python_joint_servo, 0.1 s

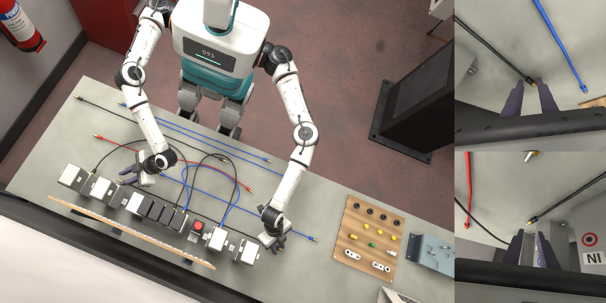R joints 95 -5 -121 53 -107 89 -61, 640 -140 57, 37 -60 -71, 85 52 0, 30. L joints 92 41 -116 49 -102 63 -103, 649 539 17, 25 43 -87, -87 50 0, 30. Torso joints 378. Base. Camera 780 214 1241, -33 -1 -94, -37 92 12
right.servo_j([1.661, -0.084, -2.105, 0.933, -1.875, 1.548, -1.060])
right.gripper.move(0.030)
left.servo_j([1.612, 0.717, -2.030, 0.852, -1.787, 1.092, -1.805])
left.gripper.move(0.030)
torso.move(0.378)
base.move(0.000, 0.000, 0.000)

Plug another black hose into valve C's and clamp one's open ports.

right.servo_j([1.660, -0.084, -2.105, 0.932, -1.875, 1.548, -1.061])
left.servo_j([1.612, 0.717, -2.030, 0.854, -1.788, 1.091, -1.803])
left.gripper.move(0.000)
